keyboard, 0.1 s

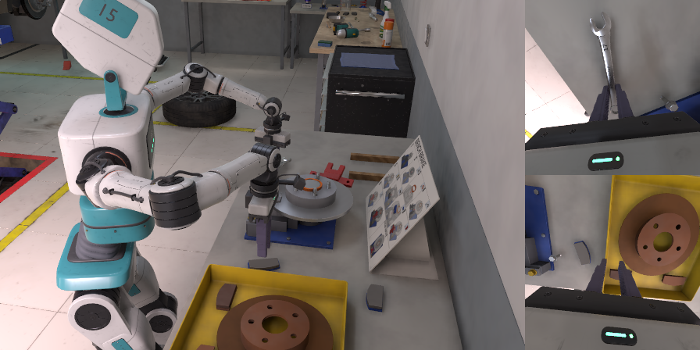R 6 757 1029, 0 100 0, -23 0 -97, 28. L 39 874 1687, 0 100 0, 87 0 -50, 16. Base. Camera 909, 0 47 88, 100 0 0

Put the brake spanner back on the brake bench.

L> f7 x16
